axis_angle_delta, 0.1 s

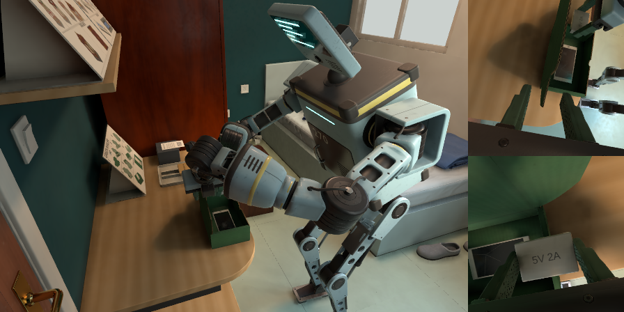R 509 -119 858, 34 -1 -94, -3 -100 0, 69. L 595 118 1016, -4 -49 -87, -100 3 3, 40. Base. Camera 709 795 1517, -25 -84 -49, -95 31 -3

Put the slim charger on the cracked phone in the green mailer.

right position: 0.1 4.9 -0.3; rotation: 0.64 -0.69 0.34 0.2; gripper: 5.9
left position: 0.0 0.0 0.0
base: 0.0 0.0 0.0
